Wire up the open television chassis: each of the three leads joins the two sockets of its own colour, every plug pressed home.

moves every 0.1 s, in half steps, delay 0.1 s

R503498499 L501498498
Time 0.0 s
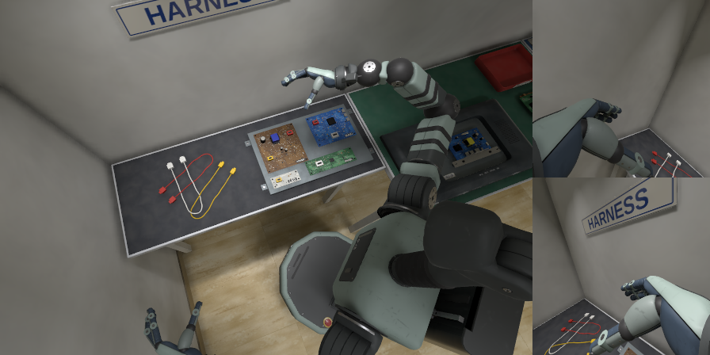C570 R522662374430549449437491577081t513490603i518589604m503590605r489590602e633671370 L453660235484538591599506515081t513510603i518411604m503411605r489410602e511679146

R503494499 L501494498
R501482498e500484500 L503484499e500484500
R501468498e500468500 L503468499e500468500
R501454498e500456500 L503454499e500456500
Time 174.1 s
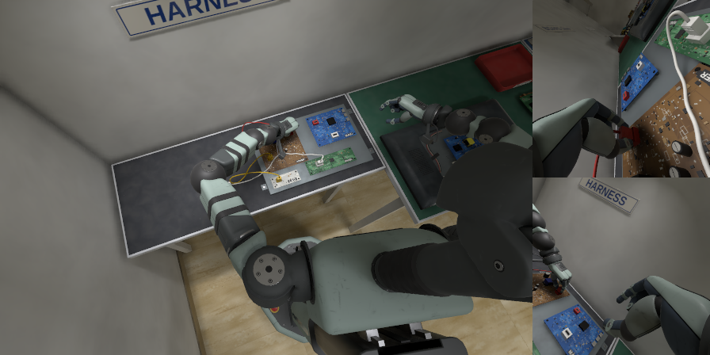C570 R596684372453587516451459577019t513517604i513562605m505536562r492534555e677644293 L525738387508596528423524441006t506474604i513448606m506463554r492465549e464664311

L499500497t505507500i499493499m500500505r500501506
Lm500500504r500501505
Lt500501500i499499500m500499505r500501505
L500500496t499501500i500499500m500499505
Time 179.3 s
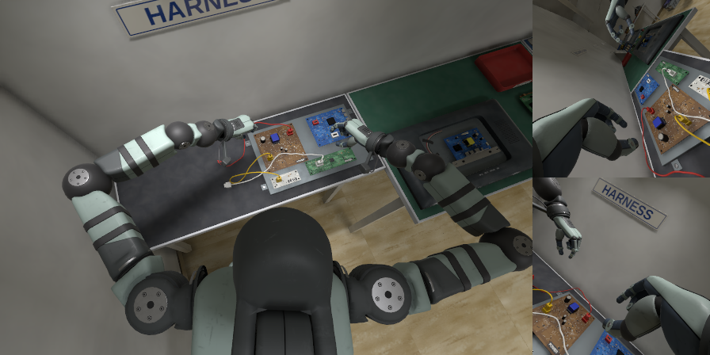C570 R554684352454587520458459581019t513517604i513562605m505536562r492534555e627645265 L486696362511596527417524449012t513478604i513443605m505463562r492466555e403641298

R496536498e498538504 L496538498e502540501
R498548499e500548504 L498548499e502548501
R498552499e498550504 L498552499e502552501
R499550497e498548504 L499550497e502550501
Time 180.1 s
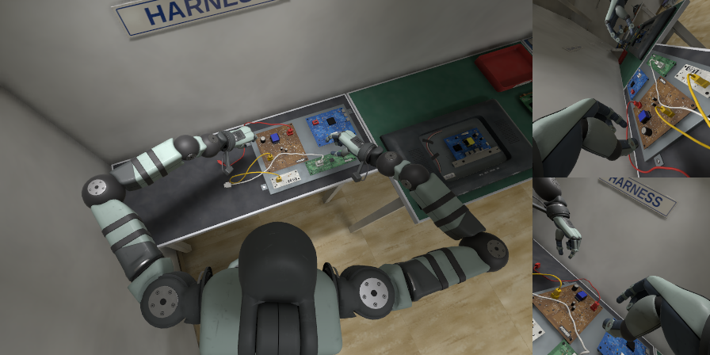C570 R554700352454587520458459581019t513517604i513562605m505536562r492534555e627661265 L486712362511596527417524449012t513478604i513443605m505463562r492466555e403657298

hold
hold
hold
L473504499488496493500
L447508501474494486500
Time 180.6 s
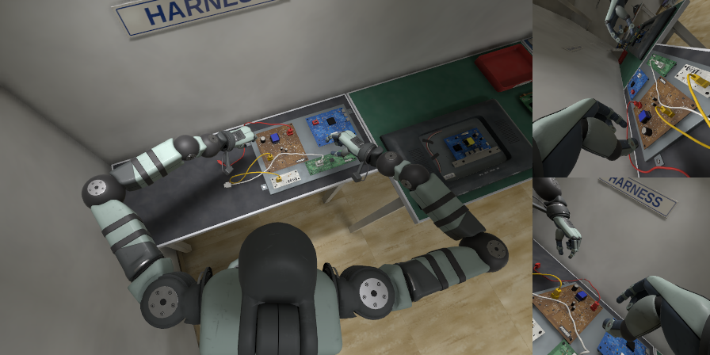C570 R554700352454587520458459581019t513517604i513562605m505536562r492534555e627661265 L486712362511596527417524449012t513478604i513443605m505463562r492466555e403657298

L436510501467492482500
L436512500467492482500
L441512500467492485500
R499500497 L445514500467492485500
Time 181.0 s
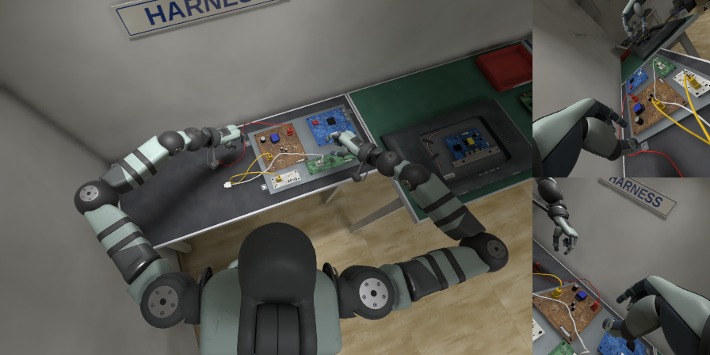C570 R554700352454587520458459581019t513517604i513562605m505536562r492534555e627661265 L475714362521597507423521440012t513478604i513443605m505463562r492466555e399658294

L448514499468494483500
L448516499468492483500
L451516498468492483500
L455518498466492484500
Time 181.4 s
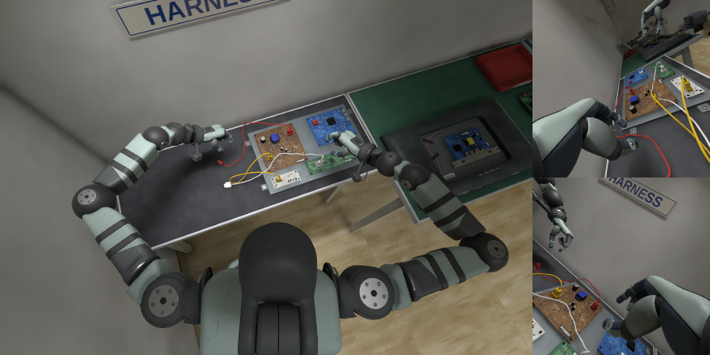C570 R554700352454587520458459581019t513517604i513562605m505536562r492534555e627661265 L464717361533593486429515431012t513478604i513443605m505463562r492466555e397660293

L458518498466492484500
L458520498468494483500
L459522496470494484500
L457526495472494485500
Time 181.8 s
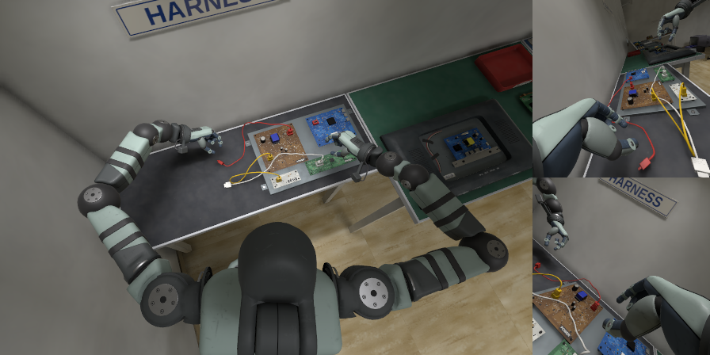C570 R554700352454587520458459581019t513517604i513562605m505536562r492534555e627661265 L455721360545583467434506425012t513478604i513443605m505463562r492466555e399663294

L448538490481496492500
L445548484
L464534487
L485512494
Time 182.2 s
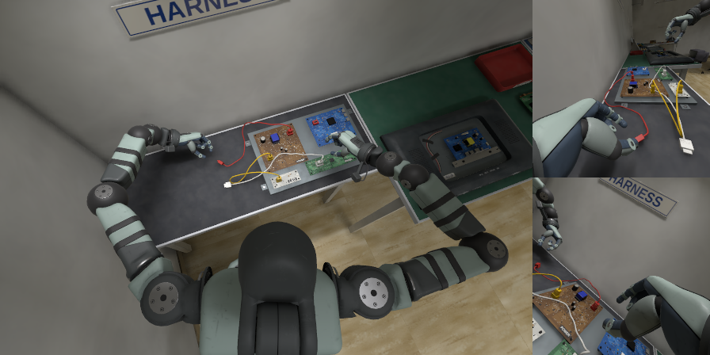C570 R554701352454587520458459581019t513517604i513562605m505536562r492534555e627661265 L445729358552574457437500423012t513478604i513443605m505463562r492466555e401667296

hold
hold
hold
hold
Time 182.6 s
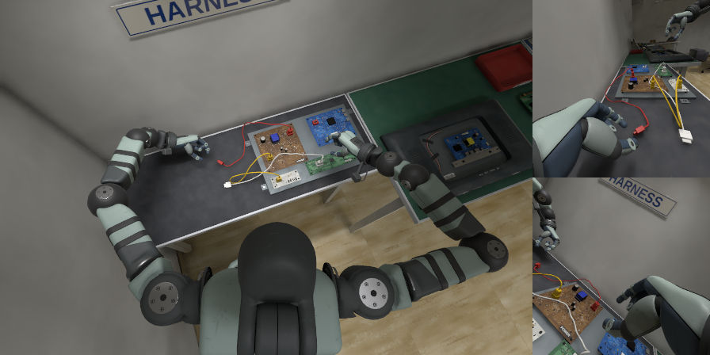C570 R554700352454587520458459581019t513517604i513562605m505536562r492534555e627661265 L443730358552574457437500423012t513478604i513443605m505463562r492466555e401667296

hold
L502498496
hold
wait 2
L517504498501496498500
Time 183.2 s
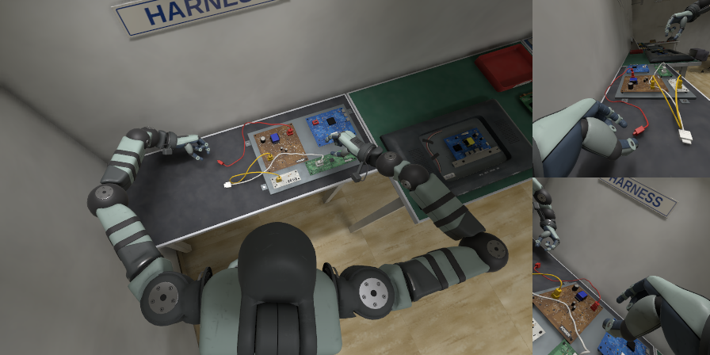C570 R554700352454587520458459581019t513517604i513562605m505536562r492534555e627661265 L443730358552574457437500423012t513478604i513443605m505463562r492466555e401667296

L535510499501494498500
L540516497500492500500e501528498
L539520499500492500500e504528500
L533528498500492500500
